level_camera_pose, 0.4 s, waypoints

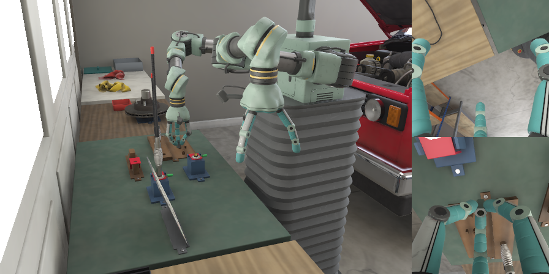R -111 523 1337, 0 100 1, -94 -1 35, 11, tips 0 -13 146, 12 7 146, -12 7 146. L 124 314 774, 0 100 0, -36 0 93, 142, tips 0 82 147, 71 -41 147, -71 -41 147. Base. Camera 617, 0 35 94, 100 0 0
R472631584500600501406499535011t500500500i500500500m500500500 L531578444500600500464500593142t500500500i500500500m500500500 B500500500

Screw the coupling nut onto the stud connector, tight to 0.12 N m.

R486625566500600500408500460000t500509496i489494494m510494494 L531578443500600500464500593142 B500499500
